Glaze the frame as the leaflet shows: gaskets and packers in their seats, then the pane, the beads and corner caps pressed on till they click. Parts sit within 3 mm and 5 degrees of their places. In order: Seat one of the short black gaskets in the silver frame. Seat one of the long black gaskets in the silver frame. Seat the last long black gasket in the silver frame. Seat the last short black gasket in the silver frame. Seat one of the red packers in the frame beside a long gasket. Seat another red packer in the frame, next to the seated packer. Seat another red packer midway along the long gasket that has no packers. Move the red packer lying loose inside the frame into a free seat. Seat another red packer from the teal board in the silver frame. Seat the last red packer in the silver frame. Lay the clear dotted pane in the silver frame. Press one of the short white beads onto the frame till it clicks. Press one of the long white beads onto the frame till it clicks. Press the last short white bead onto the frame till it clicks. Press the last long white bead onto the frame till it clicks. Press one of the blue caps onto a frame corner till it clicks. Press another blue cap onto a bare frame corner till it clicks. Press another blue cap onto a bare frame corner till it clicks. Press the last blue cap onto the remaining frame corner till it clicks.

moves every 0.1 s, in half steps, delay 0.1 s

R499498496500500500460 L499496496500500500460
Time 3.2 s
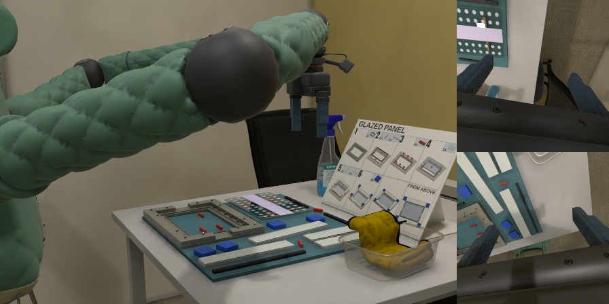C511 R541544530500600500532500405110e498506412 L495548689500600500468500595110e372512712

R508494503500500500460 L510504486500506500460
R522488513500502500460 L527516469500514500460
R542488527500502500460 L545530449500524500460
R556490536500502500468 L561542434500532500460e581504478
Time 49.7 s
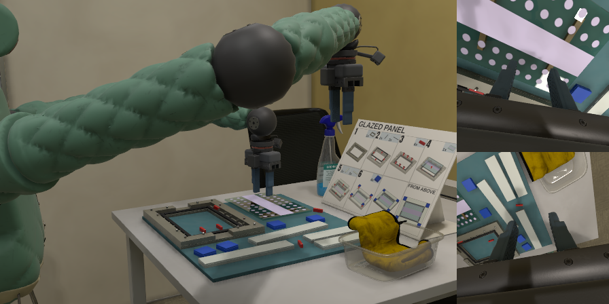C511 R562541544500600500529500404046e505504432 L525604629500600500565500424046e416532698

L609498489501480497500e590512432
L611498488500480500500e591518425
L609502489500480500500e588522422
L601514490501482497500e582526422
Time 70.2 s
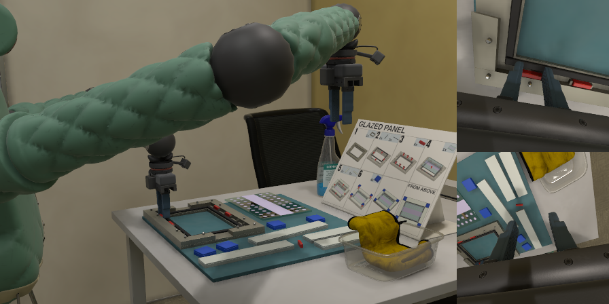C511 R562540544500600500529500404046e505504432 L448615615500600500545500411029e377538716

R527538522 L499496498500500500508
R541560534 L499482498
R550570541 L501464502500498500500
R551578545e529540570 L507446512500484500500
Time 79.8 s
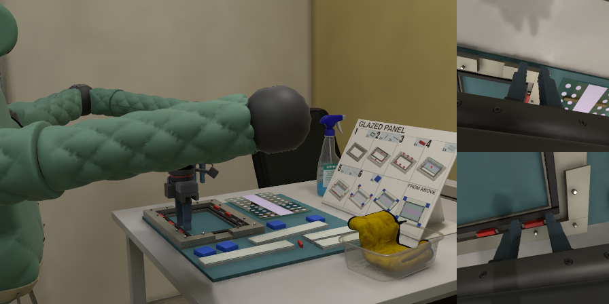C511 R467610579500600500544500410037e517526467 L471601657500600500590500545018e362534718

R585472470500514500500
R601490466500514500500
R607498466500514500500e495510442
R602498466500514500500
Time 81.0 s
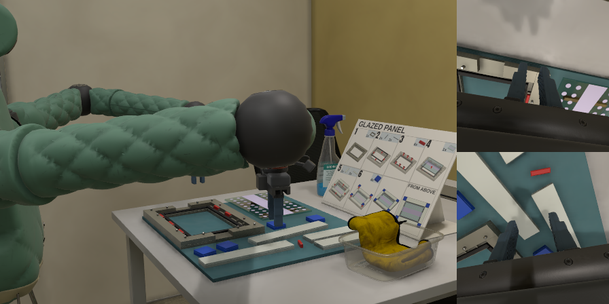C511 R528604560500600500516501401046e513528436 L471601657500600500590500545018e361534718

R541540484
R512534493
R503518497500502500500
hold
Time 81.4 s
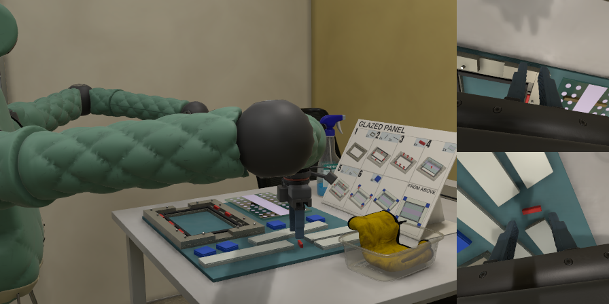C511 R538612557500600500512500401046e513531435 L471601657500600500590500545018e361534718

hold
hold
R497506499500500500497
R497514499500500500497
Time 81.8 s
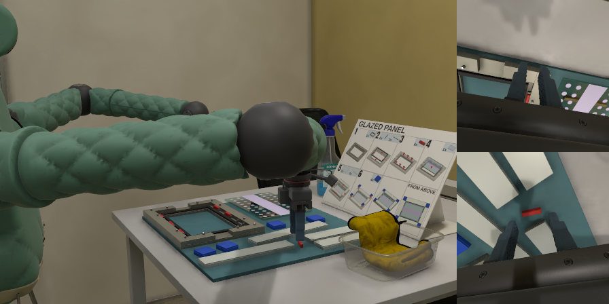C511 R538612557500600500511500401046e513531436 L471601657500600500590500545018e361534718

R497518499
R499516498
R499510498
hold
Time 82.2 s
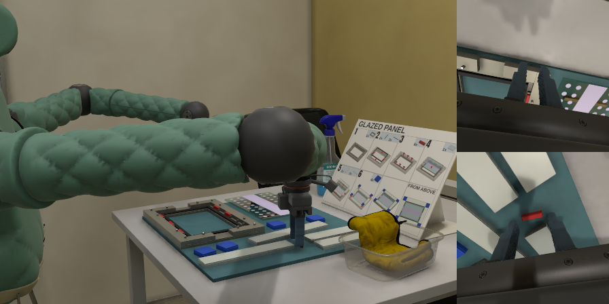C511 R538616557500600500511500401043e513533436 L471601657500600500590500545018e361534718

hold
R497496497502500499482
hold
hold
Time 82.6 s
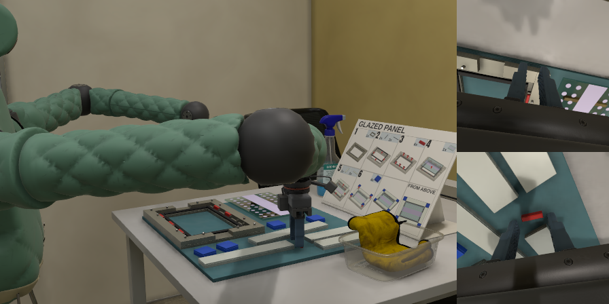C511 R538616557500600500511500401029e513533436 L471601657500600500590500545018e361534718

hold
hold
R499498498500500500493
R499498498500500500504
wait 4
R496470501500498500500
R490442508
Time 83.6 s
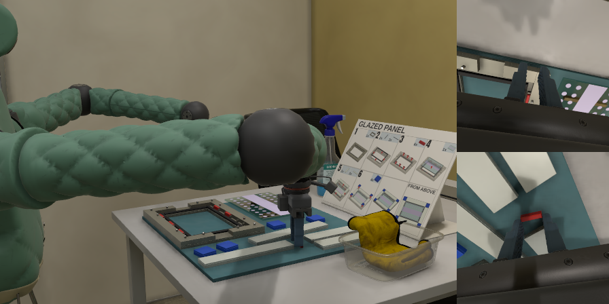C511 R538617557500600500511500401029e513534436 L471601657500600500590500545018e361534718

R470430528500494500500
R450436549500488500500e507470547
R433458566500482500500e511478564
R425482573500480500500e514492576
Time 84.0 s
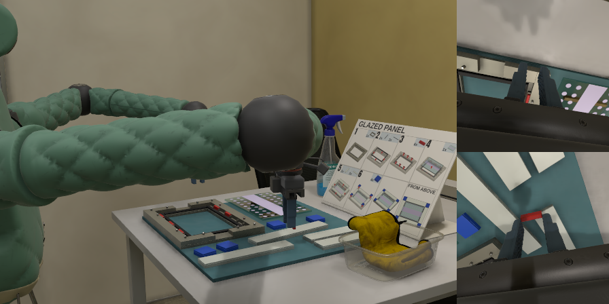C511 R533605563500600500516500401029e513527440 L471600657500600500590500545018e361534718

R422494576500480500500e514502582
R421496579500482500500e513504585
R421496579500482500500e510504590
R422500576502480499500e508506589
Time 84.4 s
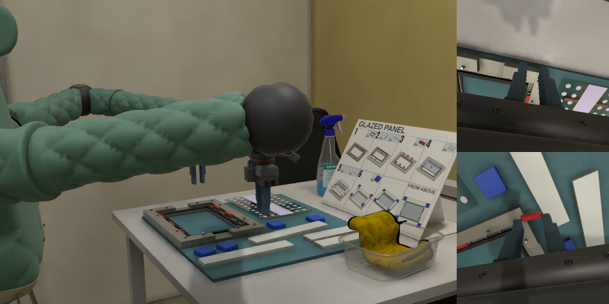C511 R517602579500600500529500404029e516525455 L471601657500600500590500545018e361534718

R431512567502482499500e506514579
R445524553501486502500e505520569
R471534530501492502500e504526545
R490536512500496500500e504530528
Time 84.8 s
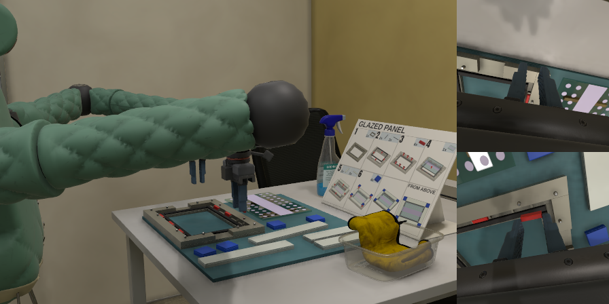C511 R502606595500600500542500409029e517527472 L471601657500600500590500545018e362534718

R499522503502498499500
hold
R499496498
hold
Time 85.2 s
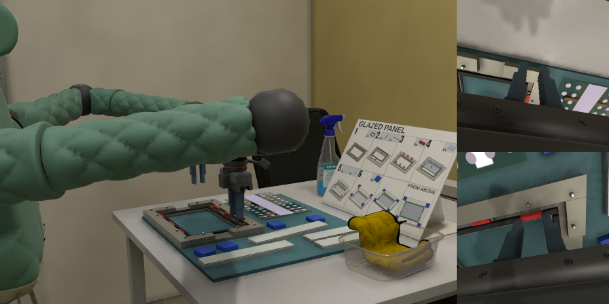C511 R501611596500600500543500410029e517529473 L471601656500600500590500545018e362534718

hold
R502502499
R502508499500498500500
R502510499
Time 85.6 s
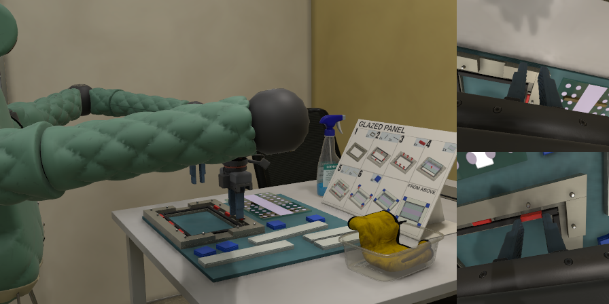C511 R502611596500600500543500410029e517529473 L471601657500600500590500545018e362534718

R500510500
R500512500
R499510498
R499506498
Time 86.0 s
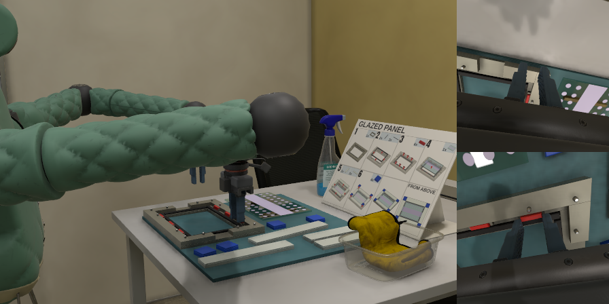C511 R502614596500600500544500410029e517531474 L471601657500600500590500545018e362534718

hold
hold
R499500498500500500510 L524500506
R499496498500500500508 L549502516
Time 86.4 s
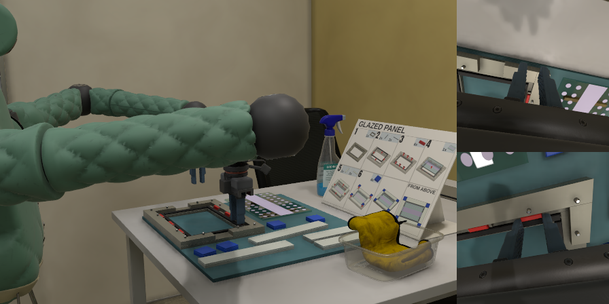C511 R502614596500600500544500410029e517531474 L473601657500600500590500545018e363534718

R501482497 L574506526
R504462499500504500500 L587508531
R513446501500518500500 L593508531e580496480
R527444505500536500481 L597506532e583494477
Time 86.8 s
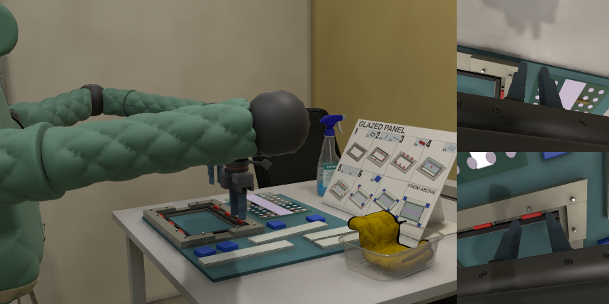C511 R503608597500600500539500408037e517528473 L490603664499600500590501545018e376534715

R541462508500550500500e497484514 L596510532e583502477
R549482511500558500500e499492520 L586518530e579510477
R552496513500562500500e500502523 L557530521
R551500511500562500500 L528536511
